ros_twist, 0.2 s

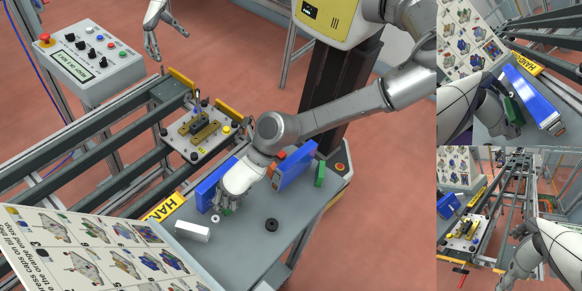R 564 -228 173, -25 46 -85, 96 -1 -29, 104, tips 9 -10 133, 25 112 135, 7 113 135, -11 113 131. L 735 256 45, 0 0 -100, -100 -2 0, 46, tips 12 -8 134, 16 -94 135, 7 -47 81, -11 -44 71. Base. Camera 1049 573 815, -41 -48 -78, -77 64 0

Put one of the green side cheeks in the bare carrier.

right_twist: {linear: {x: 0.000, y: 0.000, z: 0.000}, angular: {x: 0.00, y: 0.00, z: 0.00}}
right_gripper: {position: 0.104}
right_thumb: {thumb_x: 0.000, thumb_y: 0.000, thumb_z: 0.000}
right_index: {index_x: 0.000, index_y: 0.000, index_z: 0.000}
right_middle: {middle_x: 0.000, middle_y: 0.000, middle_z: 0.000}
right_ring: {ring_x: 0.000, ring_y: 0.000, ring_z: 0.000}
left_twist: {linear: {x: -0.001, y: -0.002, z: 0.000}, angular: {x: 0.00, y: 0.00, z: 0.00}}
left_gripper: {position: 0.041}
left_thumb: {thumb_x: 0.007, thumb_y: -0.016, thumb_z: 0.000}
left_index: {index_x: 0.000, index_y: 0.023, index_z: 0.001}
left_middle: {middle_x: 0.000, middle_y: 0.000, middle_z: 0.000}
left_ring: {ring_x: 0.000, ring_y: 0.000, ring_z: 0.000}
cmd_vel: {linear: {x: 0.000, y: 0.000}, angular: {z: 0.00}}
